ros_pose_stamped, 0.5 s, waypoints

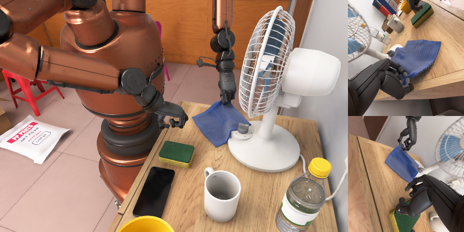R 347 -278 61, 0 -1 -100, 88 47 0, 12, tips 14 22 90, 15 56 92, 5 36 62, -8 34 55. L 470 -72 35, 1 0 -100, -43 90 0, 0, tips 15 -32 90, 16 -45 91, 5 -38 53, -8 -36 47. Camera 548 -778 543, -28 72 -63, 95 32 -6
right_pose: {position: {x: 0.3474, y: -0.2782, z: 0.0609}, orientation: {x: 0.516, y: 0.857, z: -0.002, w: 0.003}}
right_gripper: {position: 0.0116}
right_thumb: {thumb_x: 0.0143, thumb_y: 0.0220, thumb_z: 0.0901}
right_index: {index_x: 0.0148, index_y: 0.0563, index_z: 0.0917}
right_middle: {middle_x: 0.0053, middle_y: 0.0361, middle_z: 0.0622}
right_ring: {ring_x: -0.0082, ring_y: 0.0337, ring_z: 0.0553}
left_pose: {position: {x: 0.4704, y: -0.0719, z: 0.0351}, orientation: {x: -0.223, y: 0.975, z: 0.001, w: 0.005}}
left_gripper: {position: 0.0000}
left_thumb: {thumb_x: 0.0148, thumb_y: -0.0316, thumb_z: 0.0902}
left_index: {index_x: 0.0161, index_y: -0.0446, index_z: 0.0914}
left_middle: {middle_x: 0.0054, middle_y: -0.0375, middle_z: 0.0525}
left_ring: {ring_x: -0.0082, ring_y: -0.0362, ring_z: 0.0473}

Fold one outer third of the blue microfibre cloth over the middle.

right_pose: {position: {x: 0.3471, y: -0.2780, z: 0.0611}, orientation: {x: 0.516, y: 0.856, z: -0.002, w: 0.003}}
right_thumb: {thumb_x: 0.0144, thumb_y: 0.0218, thumb_z: 0.0901}
right_index: {index_x: 0.0145, index_y: 0.0558, index_z: 0.0914}
right_middle: {middle_x: 0.0054, middle_y: 0.0361, middle_z: 0.0620}
left_pose: {position: {x: 0.4655, y: -0.0634, z: 0.0353}, orientation: {x: -0.222, y: 0.975, z: 0.001, w: 0.005}}
left_thumb: {thumb_x: 0.0168, thumb_y: -0.0476, thumb_z: 0.0800}
left_index: {index_x: 0.0189, index_y: -0.0292, index_z: 0.0800}
left_middle: {middle_x: 0.0054, middle_y: -0.0376, middle_z: 0.0525}
